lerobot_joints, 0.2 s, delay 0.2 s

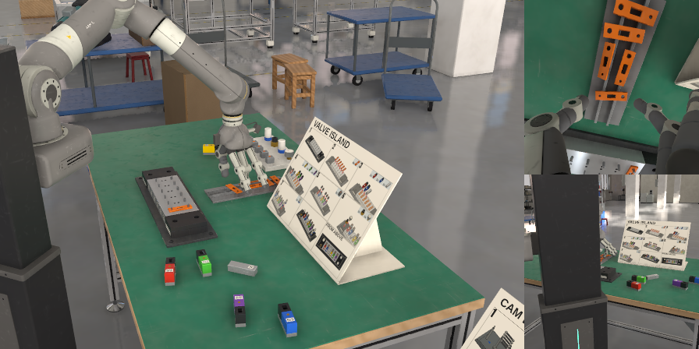R joints -5 65 -50 99 49 59 33, 538 -291 57, 0 0 -100, -55 -84 0, 78, tips 0 -52 176, 30 125 157, 0 50 178, -30 125 157. Torso joints 865. Base. Camera -910 -951 809, 84 33 -42, 36 -93 0
{"j1.pos": -5.4, "j2.pos": 65.0, "j3.pos": -50.3, "j4.pos": 98.8, "j5.pos": 48.8, "j6.pos": 58.8, "j7.pos": 32.5, "grip.pos": 51, "thumb_x.pos": 0.0, "thumb_y.pos": -51.9, "thumb_z.pos": 176.1, "index_x.pos": 30.3, "index_y.pos": 124.5, "index_z.pos": 157.1, "middle_x.pos": 0.0, "middle_y.pos": 49.7, "middle_z.pos": 178.1, "ring_x.pos": -30.3, "ring_y.pos": 124.5, "ring_z.pos": 157.1, "t1.pos": 864.8, "forward.pos": 0.0, "left.pos": 0.0, "turn_left.pos": 0.0}

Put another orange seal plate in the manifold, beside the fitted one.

{"j1.pos": -4.5, "j2.pos": 65.7, "j3.pos": -49.3, "j4.pos": 98.4, "j5.pos": 49.5, "j6.pos": 58.3, "j7.pos": 31.5, "grip.pos": 52, "thumb_x.pos": 0.0, "thumb_y.pos": -52.4, "thumb_z.pos": 176.1, "index_x.pos": 30.3, "index_y.pos": 124.4, "index_z.pos": 157.3, "middle_x.pos": 0.0, "middle_y.pos": 50.1, "middle_z.pos": 178.1, "ring_x.pos": -30.3, "ring_y.pos": 124.4, "ring_z.pos": 157.3, "t1.pos": 864.7, "forward.pos": 0.0, "left.pos": 0.0, "turn_left.pos": 0.0}
